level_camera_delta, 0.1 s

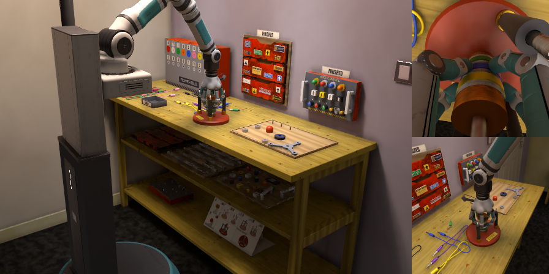R 34 619 2154, 1 100 6, -9 6 -99, 42, tips 0 -28 146, 28 -9 146, 17 23 146, -18 24 146, -28 -9 146. Base. Camera 704, 0 35 94, 100 -1 0

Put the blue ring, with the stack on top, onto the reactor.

R499500498499500500486t500502499i497501499m498497499r502498499l503501499 B500500500
